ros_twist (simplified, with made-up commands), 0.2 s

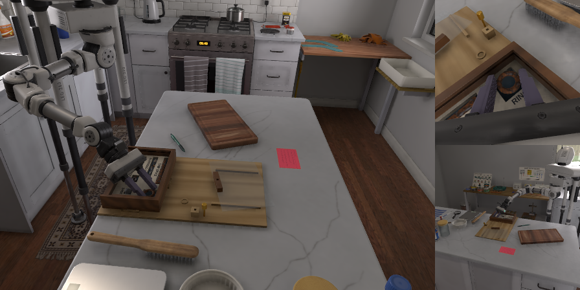R 884 -215 960, 81 17 -57, 20 -98 0, 36. Base. Camera 1512 -570 1570, -59 60 -54, 70 71 3

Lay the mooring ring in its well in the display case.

twist: {linear: {x: 0.003, y: 0.000, z: 0.000}, angular: {x: -0.01, y: -0.02, z: 0.00}}
gripper: {position: 0.051}
cmd_vel: {linear: {x: 0.000, y: 0.000}, angular: {z: 0.00}}
